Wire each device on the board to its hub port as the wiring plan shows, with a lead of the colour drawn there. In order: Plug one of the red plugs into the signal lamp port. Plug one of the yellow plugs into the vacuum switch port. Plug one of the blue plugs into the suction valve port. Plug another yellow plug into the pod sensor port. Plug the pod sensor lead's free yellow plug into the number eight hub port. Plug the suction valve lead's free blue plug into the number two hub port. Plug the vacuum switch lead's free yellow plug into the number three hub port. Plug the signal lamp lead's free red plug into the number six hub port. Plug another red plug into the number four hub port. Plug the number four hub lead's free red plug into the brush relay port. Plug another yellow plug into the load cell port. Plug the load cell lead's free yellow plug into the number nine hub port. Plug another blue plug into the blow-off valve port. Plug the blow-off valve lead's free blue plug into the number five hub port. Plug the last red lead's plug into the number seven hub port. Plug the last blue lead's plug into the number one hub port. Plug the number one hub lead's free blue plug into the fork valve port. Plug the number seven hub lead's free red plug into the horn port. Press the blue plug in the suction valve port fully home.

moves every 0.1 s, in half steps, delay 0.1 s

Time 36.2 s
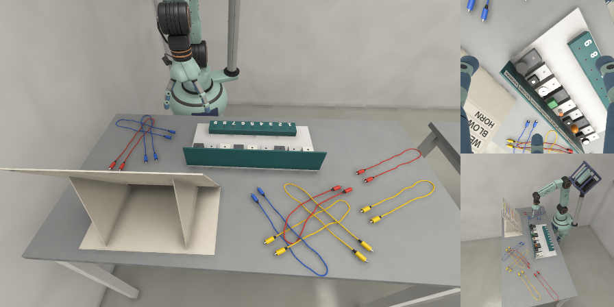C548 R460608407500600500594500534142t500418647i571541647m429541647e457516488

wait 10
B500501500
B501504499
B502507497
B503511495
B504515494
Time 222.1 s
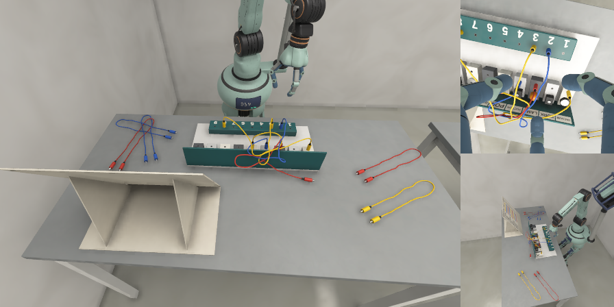C548 R548610428491599492592505460066t500459644i535520643m464521644e523518507

B515530501
B516533501
B517535500
B518536500
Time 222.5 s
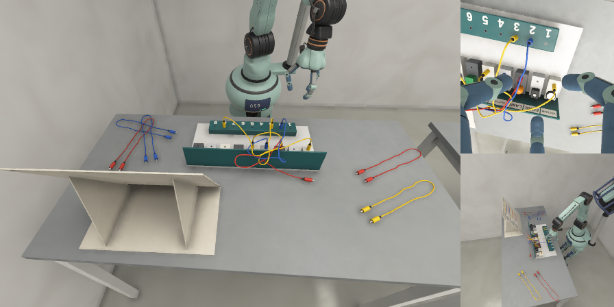C548 R562610423491599492592506460066t500459644i535520643m464521644e537518502

B518537500
B518538500
B518538500
B519538501
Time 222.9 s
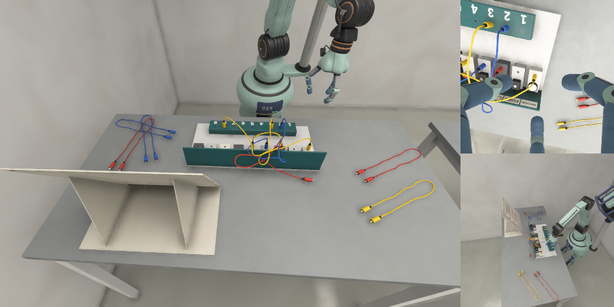C548 R579610416491599492592506460066t500459644i535520643m464521644e554518496

B518537501
B517535500
B516532500
B515530500
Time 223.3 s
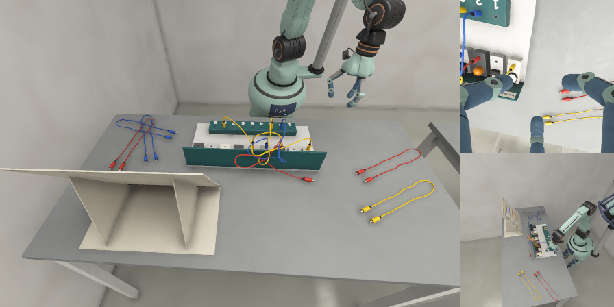C548 R596610410490599492592506461066t500459644i535520643m464521644e570518490

B513527500
B512525500
B511521500
B509517500
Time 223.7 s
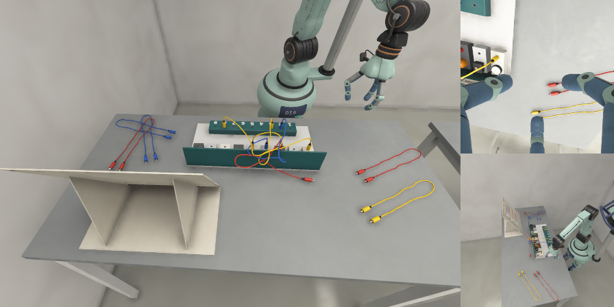C548 R609610406490599492592506461066t500459644i535520643m464521644e583518485

B506513500
B504509500
B502504500
hold
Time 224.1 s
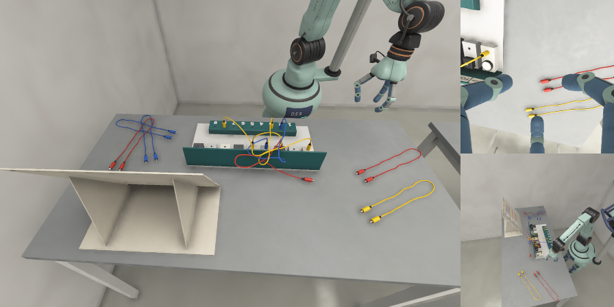C548 R615610403490599492592506461066t500459644i535520643m464521644e590518483

hold
hold
hold
hold
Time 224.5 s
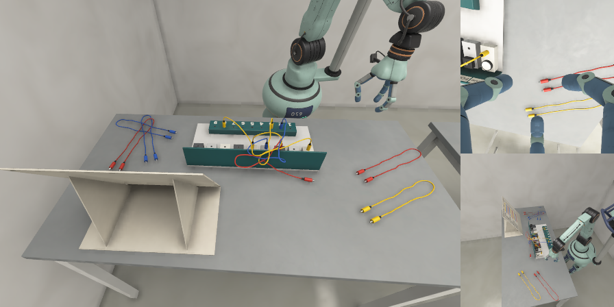C548 R615610403491599492592506461066t500459644i535520643m464521644e590518483

hold
R499498498500498500500t500501499i499500499m501500499
R495492485504492501500t500506495i490494489m510494489
R491488467508482500500t500511490
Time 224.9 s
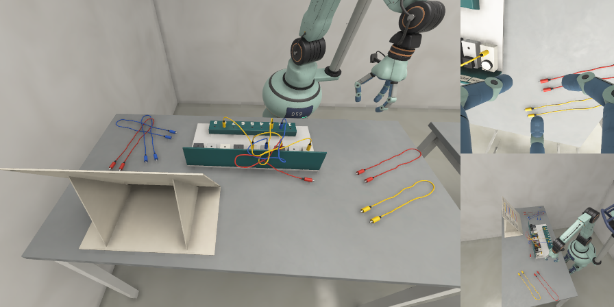C548 R615610403491599492592506462064t500460643i534520643m466520643e590518482

R485490449515472499500t500511491i491495492m509495492
R477494439518462500500i492496497m507496497
R470502434520456501500t500503498i495497499
R467512431522452501500t500503499i495497500m505497500
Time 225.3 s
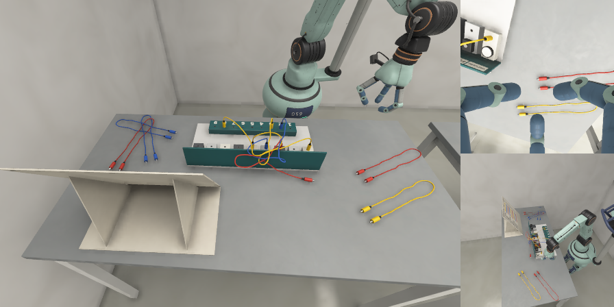C548 R611608392492600502599509486037t500472633i522513633m478513633e593523468

R462520432524450502500t500505499m503498500
R462526434522450501500t500500499i496498499m504497499
R459532437522448501500t500503498i491494495m510494495
R458536441524446502500t500501500i498498499m503499499
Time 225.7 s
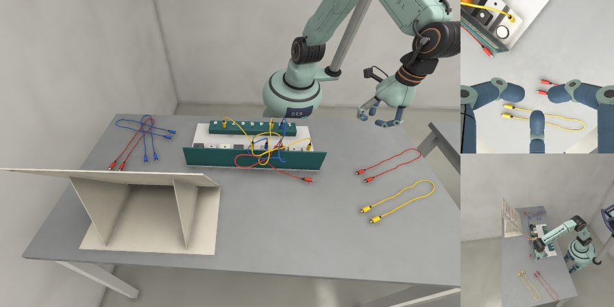C548 R603612378488598516597508524028t500475632i518510632m482510632e594535448

R460542443524446502500t500507498i494496496m506497496
R461548448524446502500t500502501i505503502m495503502
R457552453524448502500
R458554458524448502500i505503503
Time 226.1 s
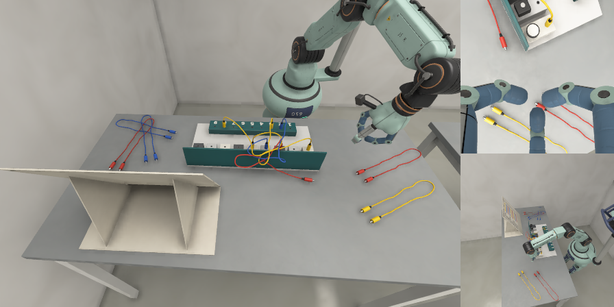C548 R595620367480594527582501557018t500480631i513507629m487508630e595548435

R460562462524446502500i502502502
R460568468524446502500
R460572476524448502500
R461578483522448501500
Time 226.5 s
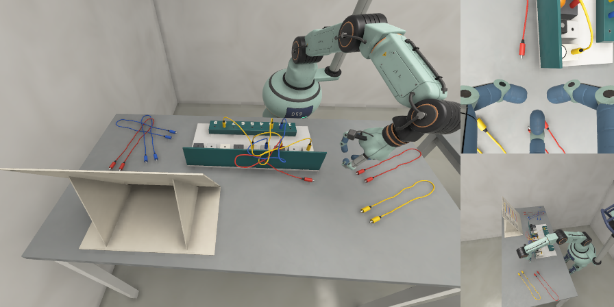C548 R586633359468588534554488583026t500478632i518511633m482510632e595565423

R466578494520452501500
R470574503518458502500
R479564510510474502500
R487550513504488501500
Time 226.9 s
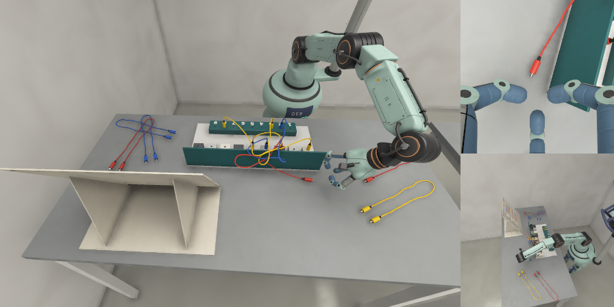C548 R578649357455583534522473594027t500478632i518511633m482511632e595575419

R493528511
hold
R500500500
hold
